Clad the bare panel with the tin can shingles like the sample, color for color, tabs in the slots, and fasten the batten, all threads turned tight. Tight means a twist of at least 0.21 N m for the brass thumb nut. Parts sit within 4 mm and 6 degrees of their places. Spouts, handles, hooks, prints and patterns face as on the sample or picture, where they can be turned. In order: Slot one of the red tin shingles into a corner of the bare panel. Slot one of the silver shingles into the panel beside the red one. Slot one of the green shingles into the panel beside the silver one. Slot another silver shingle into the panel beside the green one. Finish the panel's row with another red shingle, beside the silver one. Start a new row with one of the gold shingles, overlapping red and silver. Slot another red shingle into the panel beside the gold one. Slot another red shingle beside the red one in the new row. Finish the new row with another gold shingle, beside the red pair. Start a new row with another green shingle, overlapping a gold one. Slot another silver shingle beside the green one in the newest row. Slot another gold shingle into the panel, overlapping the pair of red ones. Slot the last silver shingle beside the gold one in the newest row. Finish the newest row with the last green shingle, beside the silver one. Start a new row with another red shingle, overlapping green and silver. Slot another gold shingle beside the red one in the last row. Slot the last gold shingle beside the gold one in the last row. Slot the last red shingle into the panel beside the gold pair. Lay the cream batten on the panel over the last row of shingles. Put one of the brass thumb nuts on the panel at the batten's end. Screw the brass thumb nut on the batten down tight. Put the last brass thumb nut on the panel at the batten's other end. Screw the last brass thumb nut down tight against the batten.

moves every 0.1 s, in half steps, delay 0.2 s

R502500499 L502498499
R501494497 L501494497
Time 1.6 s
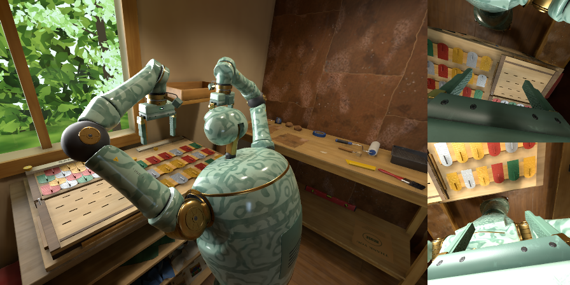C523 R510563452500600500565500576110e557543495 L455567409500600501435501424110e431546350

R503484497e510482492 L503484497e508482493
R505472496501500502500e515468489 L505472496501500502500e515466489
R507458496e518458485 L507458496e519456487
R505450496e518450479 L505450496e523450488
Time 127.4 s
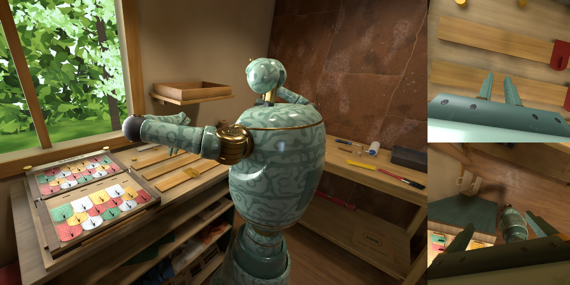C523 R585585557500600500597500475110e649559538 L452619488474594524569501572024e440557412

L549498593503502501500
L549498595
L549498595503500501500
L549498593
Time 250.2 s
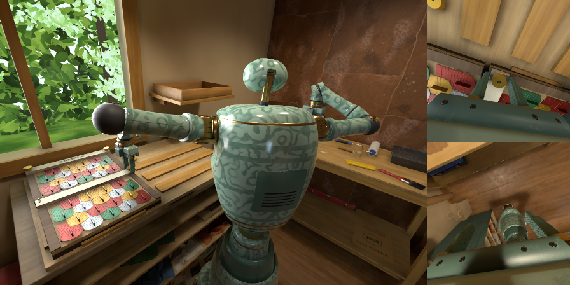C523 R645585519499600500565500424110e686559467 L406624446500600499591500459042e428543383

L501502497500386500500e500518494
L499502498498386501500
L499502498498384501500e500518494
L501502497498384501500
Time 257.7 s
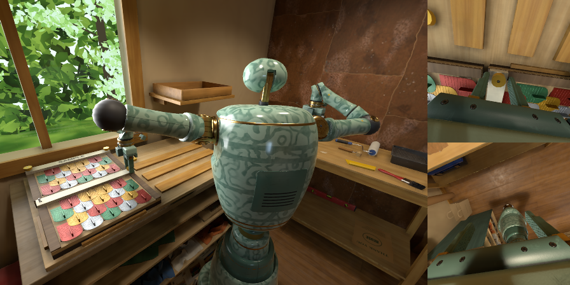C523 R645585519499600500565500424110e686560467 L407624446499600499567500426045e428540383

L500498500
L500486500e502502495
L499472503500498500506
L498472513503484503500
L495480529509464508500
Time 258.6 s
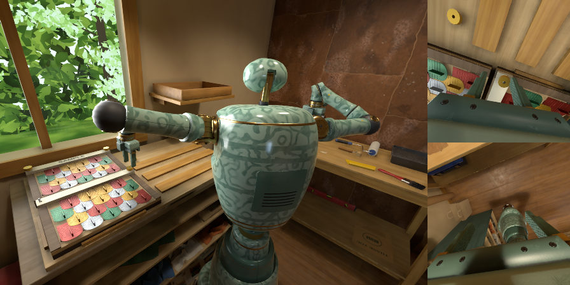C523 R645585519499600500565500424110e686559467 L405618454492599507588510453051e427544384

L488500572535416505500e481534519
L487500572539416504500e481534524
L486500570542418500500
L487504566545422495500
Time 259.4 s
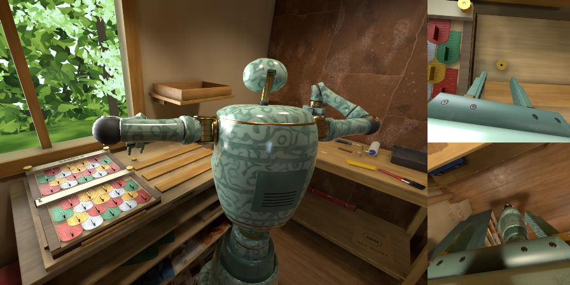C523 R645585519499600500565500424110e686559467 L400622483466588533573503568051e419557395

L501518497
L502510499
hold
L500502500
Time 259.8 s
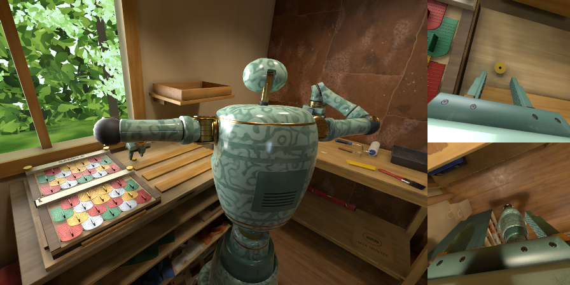C523 R645585519499600500565500424110e686559467 L399628484464587535569500572051e418558397

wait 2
L499500498
hold
L498500501
L491506510
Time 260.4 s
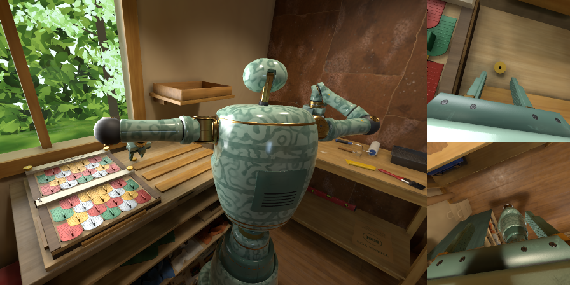C523 R645585519499600500565500424110e686559467 L399628484464587535569500572051e418558397

L481514517
L479522518
L482524517
L489516510
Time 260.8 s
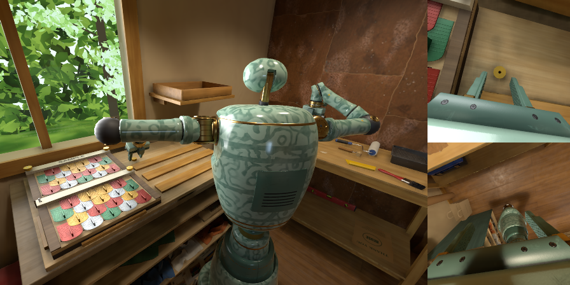C523 R645585519499600500565500424110e686559467 L396632488465587535569500572051e417559401

L495510504500500500460
L498504501500500500460
L500500500500500500464
hold
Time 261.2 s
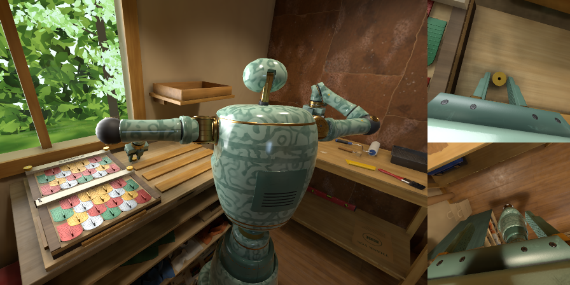C523 R645585519499600500565500424110e686559467 L394634489465587535569500572028e416560403

L500496500
L500478500
L499456498
L497432491
L492418475e516490459
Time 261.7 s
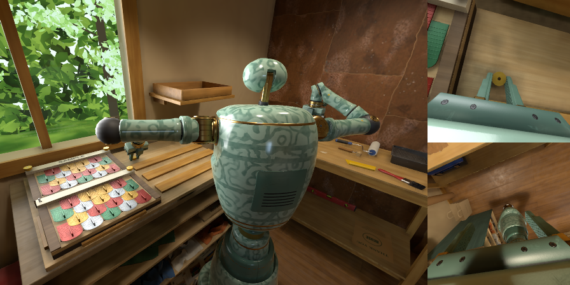C523 R645585519499600500565500424110e686559467 L394630489465587534569500572028e416559401

L481442443e526488438
L468476414e537484422
L463492398e544482419
L465496398e548484424
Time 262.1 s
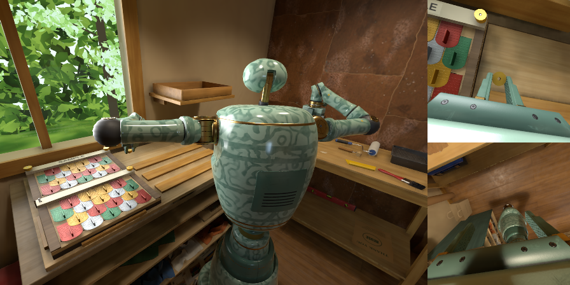C523 R645585519499600500565500424110e686559467 L390618477465587535569500572028e422556388

L466496400e551486432
L466496400e553488438
L465496398e551492445
L463496398e547496452
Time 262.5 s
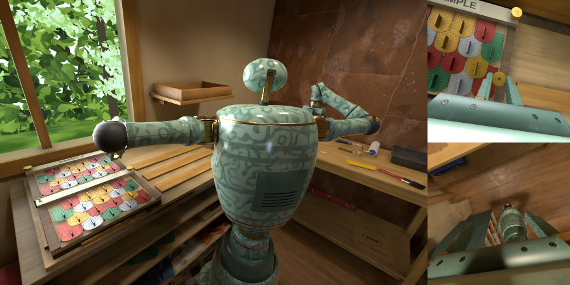C523 R645585519499600500565500424110e686560467 L382617455465587535570500572028e433553373

L463496398498498501500e545498459
L466496400
L466496400
L463496398
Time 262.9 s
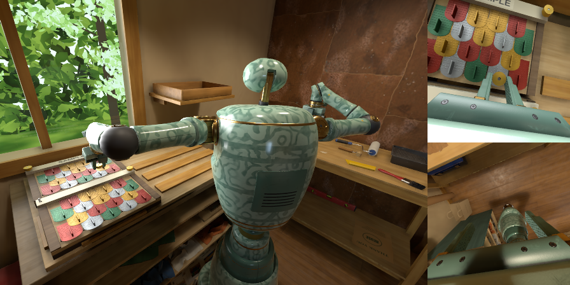C523 R645585519499600500565500424110e686560467 L374616432464587534569500572028e444552363

L464496400e525512481
L466496400e523520482
L466496400
L466496400
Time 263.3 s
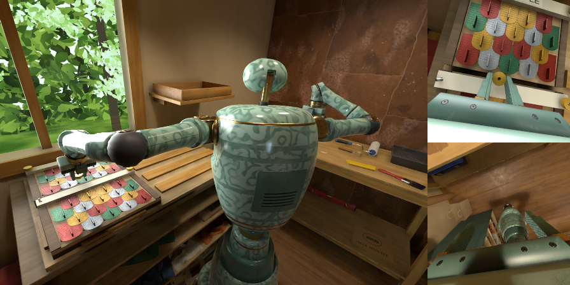C523 R645585519499600500565500424110e686559467 L367616410464587534569500572028e450555359

L466496400
L466496406
L474496429
L484498453
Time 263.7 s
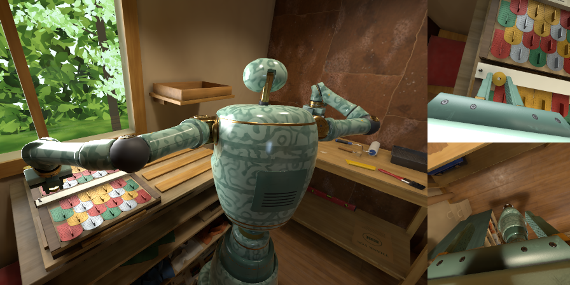C523 R645585519499600500565500424110e686559467 L359615388464587535569500572028e449557358

L492502477
L497506492
L499506498
hold
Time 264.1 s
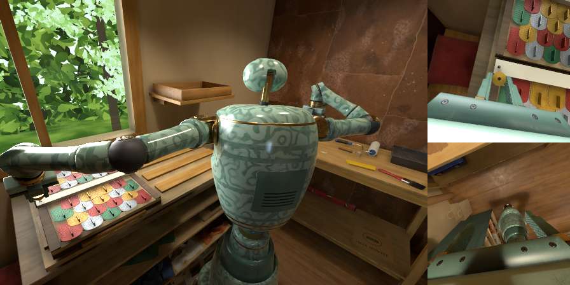C523 R645585519499600500565500424110e686559467 L357616382464587534569500572028e448558359

L500500500
hold
L500500500
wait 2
L489500510
L478500522
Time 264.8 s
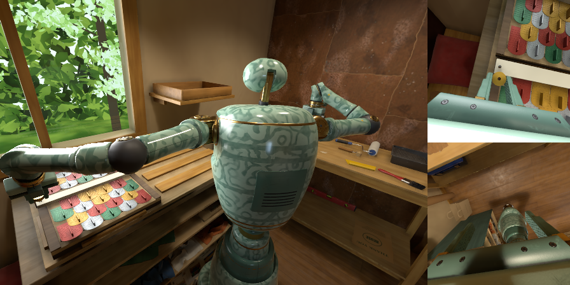C523 R645585519499600500565500424110e686559467 L357616381464587534569500572028e448558359

L475500525
L477500520
L487500511
hold
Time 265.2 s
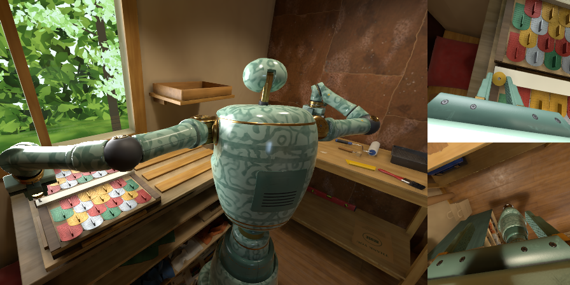C523 R645585519499600500565500424110e686559467 L352617386464587534569500572028e443559363

L500500500
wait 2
L500500500
L500504500
L500508500
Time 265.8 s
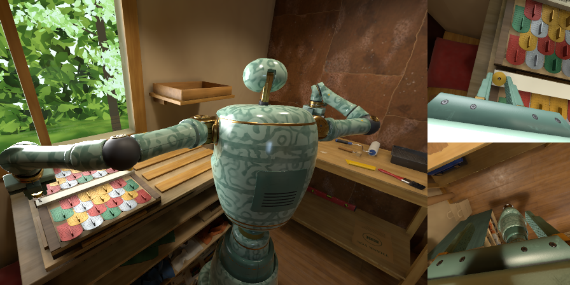C523 R645585519499600500565500424110e686559467 L351617387464587534569500572028e442559363

L500510500
L502510499
L502510499
L501510497e502512499
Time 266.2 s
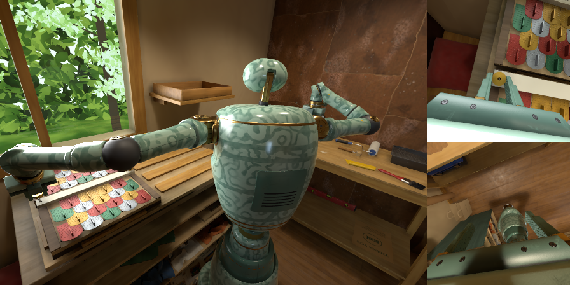C523 R645585519499600500565500424110e686559467 L351619387464587534569500572028e442560363

L500500500
L500494500
hold
hold
